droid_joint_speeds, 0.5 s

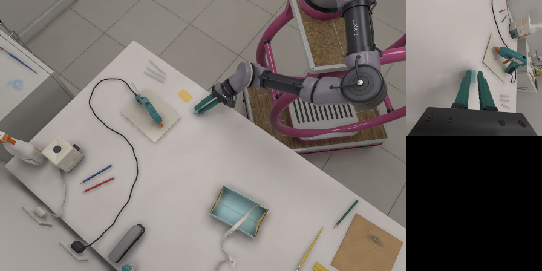R joints -90 96 -53 123 164 54 15, 715 184 29, 76 17 -63, 64 -38 67, 16. Camera 759 714 1168, -4 -34 -94, -99 12 0

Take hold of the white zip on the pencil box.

[-0.14, -0.11, -0.09, 0.19, -0.20, 0.06, 0.15, 0.58]
